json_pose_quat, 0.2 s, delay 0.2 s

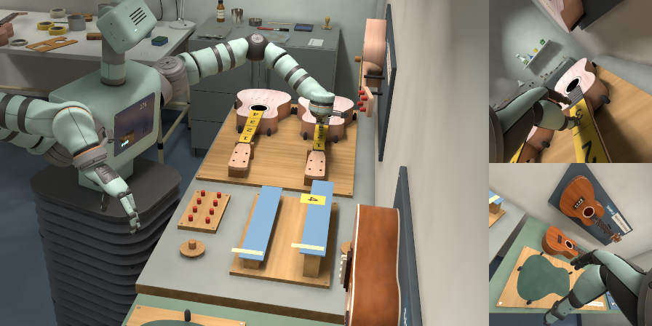R 382 -434 287, 0 0 -100, 97 -25 0, 81, tips 13 -10 103, 18 89 104, 3 90 105. L 472 550 88, -6 21 -97, 39 -89 -22, 11, tips 13 -37 105, 17 -84 106, 5 -37 59. Base. Camera 1005 -1164 934, -38 79 -49, 90 44 2
{"right": {"position": [0.382, -0.434, 0.287], "rotation": [0.000, 0.792, 0.611, 0.001], "gripper": 0.081, "thumb": [0.013, -0.010, 0.103], "index": [0.018, 0.089, 0.104], "middle": [0.003, 0.090, 0.105]}, "left": {"position": [0.472, 0.550, 0.088], "rotation": [0.112, -0.973, -0.201, 0.008], "gripper": 0.011, "thumb": [0.013, -0.037, 0.105], "index": [0.017, -0.084, 0.106], "middle": [0.005, -0.037, 0.059]}, "base": [0.000, 0.000, 0.000]}

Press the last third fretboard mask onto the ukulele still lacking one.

{"right": {"position": [0.381, -0.433, 0.287], "rotation": [0.001, 0.792, 0.610, 0.002]}, "left": {"position": [0.448, 0.589, 0.085], "rotation": [0.111, -0.973, -0.202, 0.009], "gripper": 0.012, "thumb": [0.012, -0.036, 0.105], "index": [0.017, -0.085, 0.106]}}
